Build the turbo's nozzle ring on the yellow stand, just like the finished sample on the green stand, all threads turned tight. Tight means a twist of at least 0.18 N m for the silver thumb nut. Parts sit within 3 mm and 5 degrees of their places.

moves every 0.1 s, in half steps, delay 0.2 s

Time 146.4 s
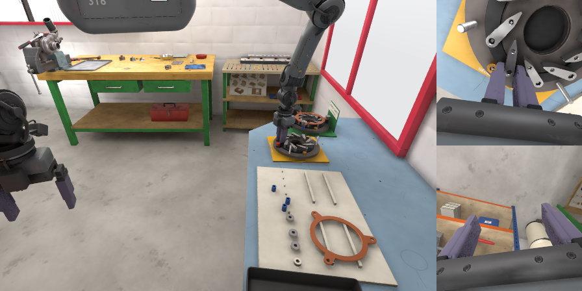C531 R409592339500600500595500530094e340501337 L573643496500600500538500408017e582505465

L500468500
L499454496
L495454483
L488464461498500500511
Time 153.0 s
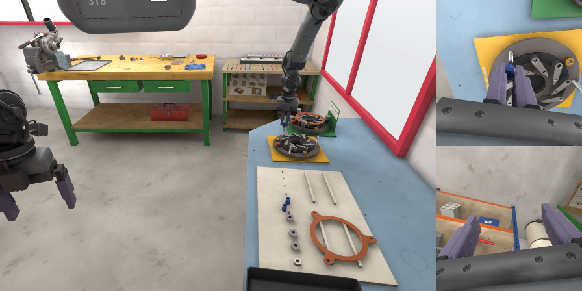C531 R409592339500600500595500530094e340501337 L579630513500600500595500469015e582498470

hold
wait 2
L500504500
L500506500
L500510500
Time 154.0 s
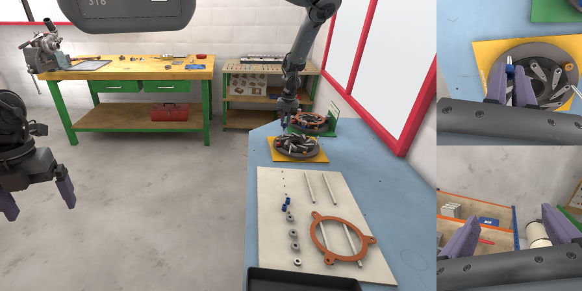C531 R409592339500600500595500530094e340501337 L580632514500600500595500469015e581501470

L500520500
L500520500
L500518500
L500518500
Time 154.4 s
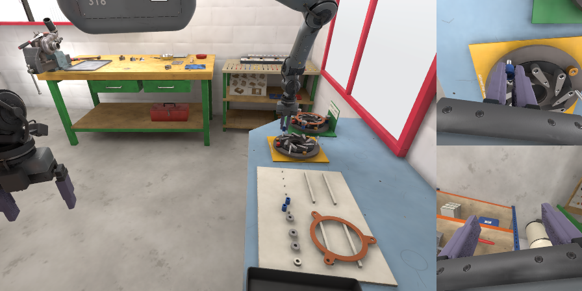C531 R409592339500600500595500530094e340501337 L580637514500600500595500469015e580505471

L500518500
L500518500
L500516500
L500510500
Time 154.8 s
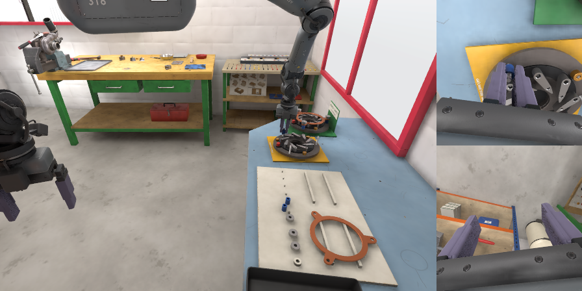C531 R409592339500600500595500530094e340501337 L580641514500600500595500469015e578509471

L500504500
hold
hold
L500502500500500500510
L500502500500500500507
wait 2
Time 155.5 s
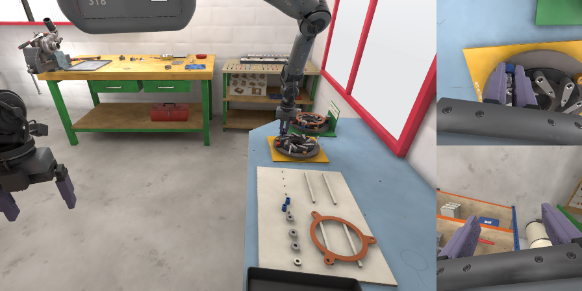C531 R409592339500600500595500530094e340501337 L580643514500600500595500469015e577511471

L498502500
hold
hold
hold
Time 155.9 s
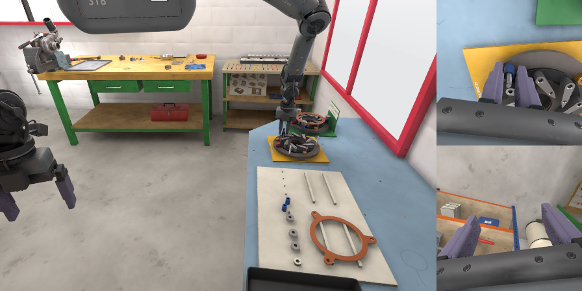C531 R409592339500600500595500530094e340501337 L580643514500600500595500469022e577512471

L500494500
L500484500
L502466498
L501450494
L497452480500502500500
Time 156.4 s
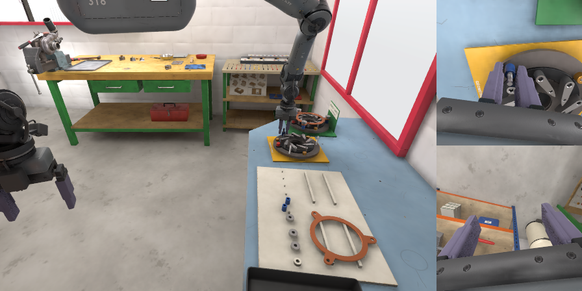C531 R409592339500600500595500530094e340501337 L580642514500600500595500469022e577510471

L491462459498504500507
L486480427498506500500
L482494400500508500500
L479500382500510500500
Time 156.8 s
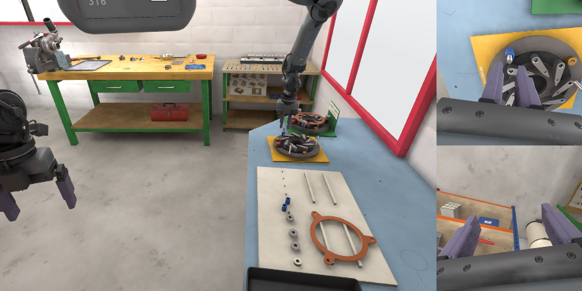C531 R409592339500600500595500530094e340501337 L579632509500600500595500468022e582498469

L476500374500510502500
L476500374500510502500
L475500372500512500500
L475500372500512500500
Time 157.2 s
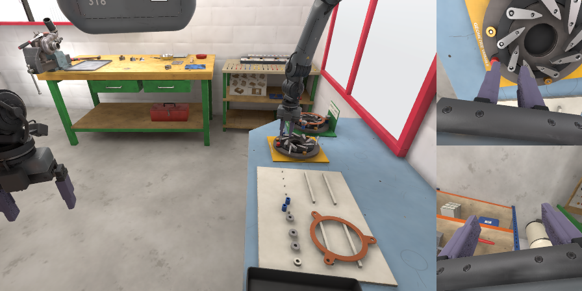C531 R409592339500600500595500530094e340501337 L574631484500600500592500461029e585489466

L475500372500510500500
L476500374500510500500
L476502374500510500500
L475502372500510500500
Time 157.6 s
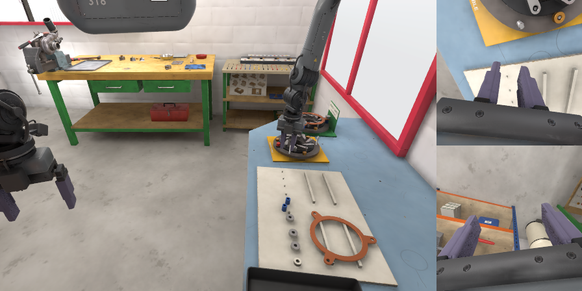C531 R409592339500600500595500530094e340501337 L569631456500600500589500454029e586487464

L476504374500512500500e503542455
L476512376500512502500e501550443
L478522380500510500500e496558436
L480530402500508500500
